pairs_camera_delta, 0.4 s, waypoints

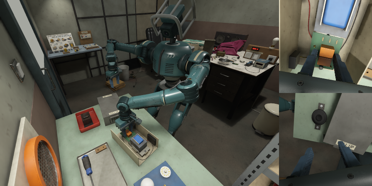R -187 -68 990, 3 84 55, -53 48 -70, 56. L -69 228 748, 4 83 55, -73 40 -56, 36. Base. Camera 662, -3 -83 -56

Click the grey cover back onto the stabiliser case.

R: position x=-2 y=+1 z=+1 rotation rx=-0.1 ry=-2.9 rz=-2.0 grip=+3 | L: position x=+1 y=-5 z=-3 rotation rx=+0.3 ry=+0.2 rz=-0.1 grip=+6 | base forward=+0 left=+0 turn_left=+0.0
